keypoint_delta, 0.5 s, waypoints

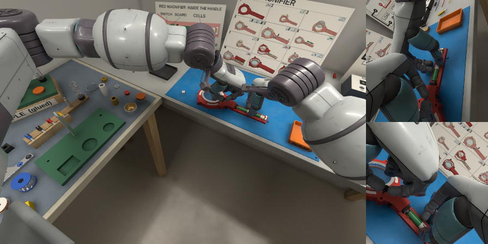R 257 474 417, -1 100 0, 23 0 97, 15, tips 21 40 153, 30 75 155, 6 76 154. L 154 454 448, -3 98 17, -99 0 -14, 0, tips 24 -44 133, 27 -70 137, 9 -55 80. Base. Camera 501, 0 80 60, 100 0 0

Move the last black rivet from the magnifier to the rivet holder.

R501517505500500489503502499t499504499i500518503 L542487605503503483503504471t500496498i501505498m500500502
